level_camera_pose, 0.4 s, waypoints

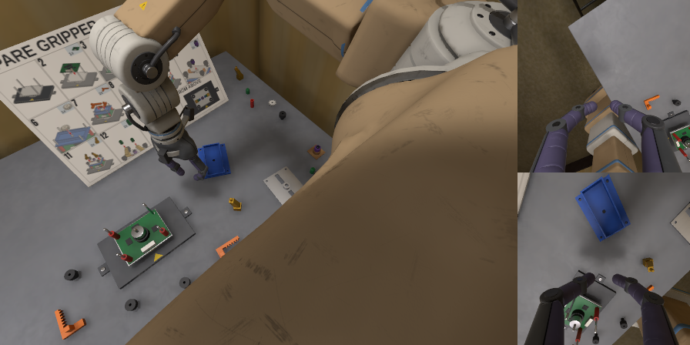R -165 506 289, 1 100 -1, 95 -1 -32, 25, tips 0 -21 146, 0 20 146. L -462 402 -224, 0 100 0, -22 0 97, 18, tips 0 18 146, 0 -17 146. Base. Head -54 60. Camera 619, 0 87 50, 100 0 0
R459626322501600499595499468025t500500500i500500500 L385601194500600500478500597018t500500500i500500500 B500500500 E500500

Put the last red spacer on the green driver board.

R474631357501600499596499471024t500501500 Lt500499500 E501500
